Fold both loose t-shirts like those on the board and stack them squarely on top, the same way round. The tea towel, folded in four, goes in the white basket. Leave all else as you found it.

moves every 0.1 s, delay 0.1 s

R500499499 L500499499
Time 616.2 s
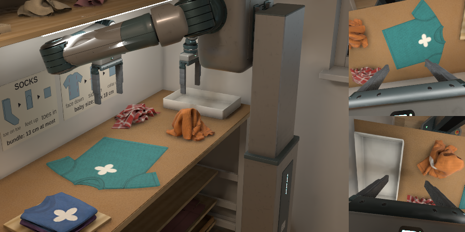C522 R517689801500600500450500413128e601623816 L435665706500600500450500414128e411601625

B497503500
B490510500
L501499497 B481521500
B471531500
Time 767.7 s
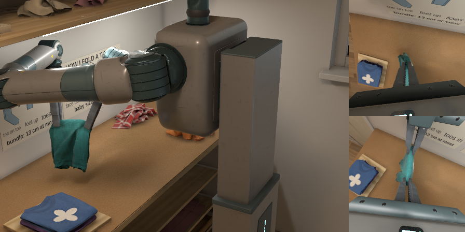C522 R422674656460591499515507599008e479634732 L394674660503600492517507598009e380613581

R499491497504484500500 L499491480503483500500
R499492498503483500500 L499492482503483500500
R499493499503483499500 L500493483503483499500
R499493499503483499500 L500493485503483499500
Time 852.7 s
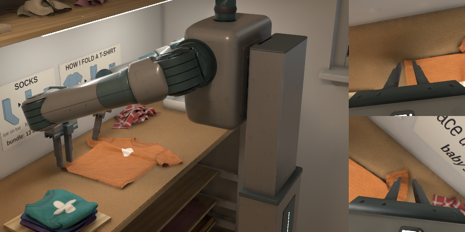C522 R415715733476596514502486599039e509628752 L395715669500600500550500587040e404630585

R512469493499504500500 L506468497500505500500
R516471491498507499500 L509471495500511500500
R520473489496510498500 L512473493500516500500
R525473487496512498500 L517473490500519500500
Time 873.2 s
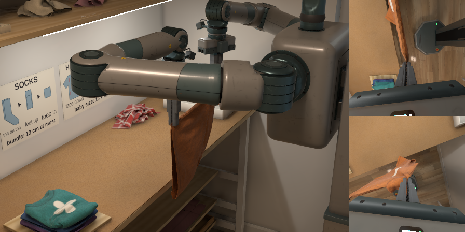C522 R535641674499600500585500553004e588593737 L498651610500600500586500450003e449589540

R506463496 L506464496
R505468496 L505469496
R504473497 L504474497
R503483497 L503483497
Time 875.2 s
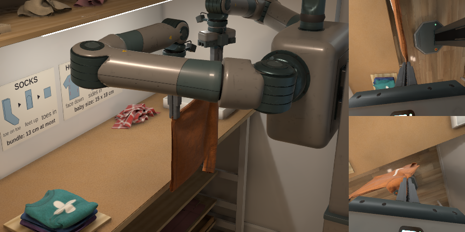C522 R535640674500600500585500553004e588589737 L498650610500600499586500450003e450586541

R493546504e501527501 L494545502e499530499
R493547504e501527501 L494547503e498519499
R493548505e501527499 L494547503e500530499
R493548505e500528498 L494547503
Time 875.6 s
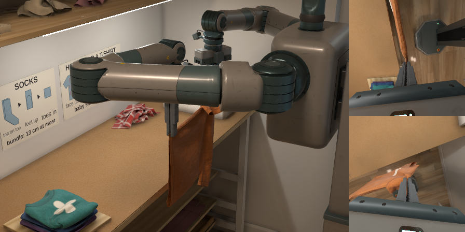C522 R532657676500600500585500553004e589598737 L495666611500600500587500450003e449595540

R492547505 L494546503
R492546504 L493545503
R493543504 L494543503
R494540503 L495540502
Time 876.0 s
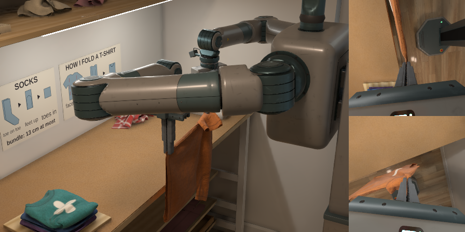C522 R529673678500600500585500553004e589608737 L493682613500600500586500450003e450607540

R494537503 L495536502
R495533503 L496532501
R495527502 L497527501
R498517501 L498517500
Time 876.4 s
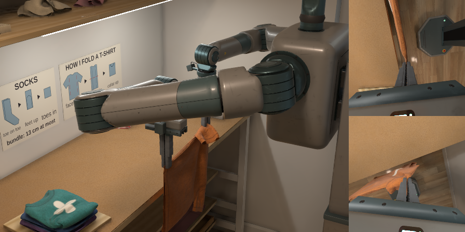C522 R527685679500600500585500553004e590614736 L491694613500600500586500450003e451615540

hold
hold
R500499499 L501499499
hold
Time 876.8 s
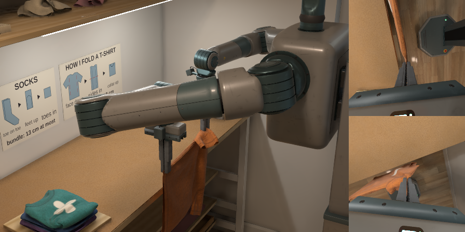C522 R527687679500600500585500553004e590616736 L491696614500600500586500450003e451616540

hold
hold
B505500500
B513500500
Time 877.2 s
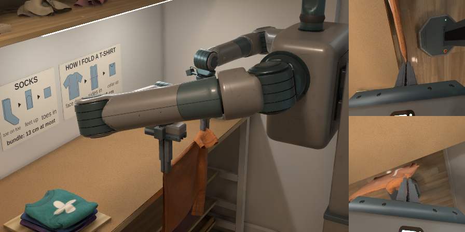C522 R526687679500600500585500553004e590616736 L491696614500600500586500450003e451616540

B523500500
R498500501500500499500 B532500500
B541500500
B547500500
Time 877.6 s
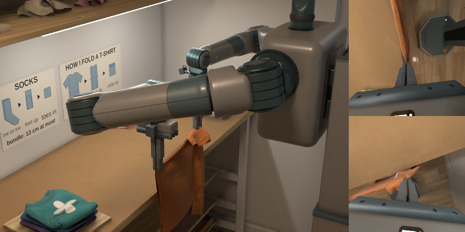C522 R516687685500600500585500553004e578616742 L480696620500600500586500450003e440617546

B551500500
B554500500
B555500500
R501499499 B554500500
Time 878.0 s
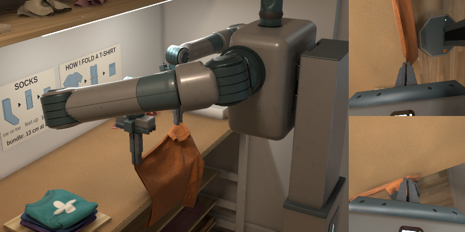C522 R497687696500600500585500553004e560616753 L461696631500600500586500450003e422616557

B551500500
B547500500
B541500500
B533500500
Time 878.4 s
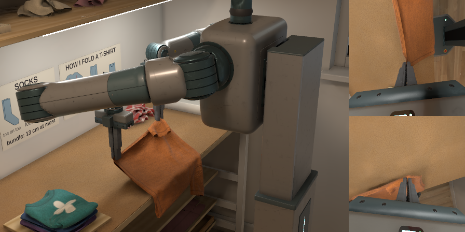C522 R480687706501600500585500553004e543616763 L444696641500600500586500450003e405616567

B524500499
B515500499
hold
hold
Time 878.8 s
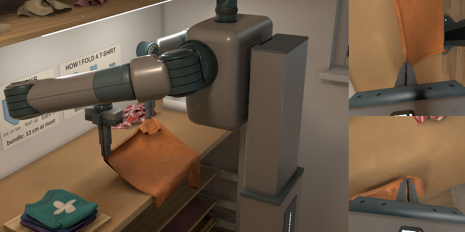C522 R474687710500600500585500553004e537616766 L438696645500600500586500450003e398616570

hold
hold
hold
hold
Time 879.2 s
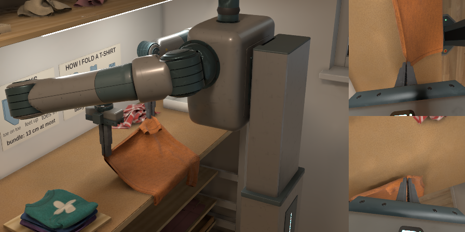C522 R474687710500600500585500553004e537616766 L439696644500600500586500450003e399616570

hold
hold
hold
R496501502 L497501501
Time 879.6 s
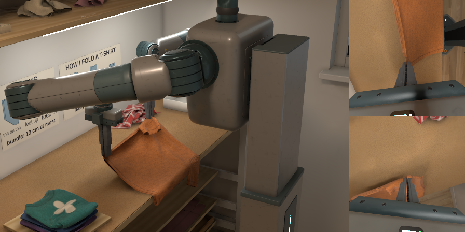C522 R474687710500600500585500553004e537616766 L439696644500600500586500450003e399616570

R490504505501500501500 L492504504
R484508509 L487507507
R481510510501500502500 L485509508
R479511512501500502500 L483510509
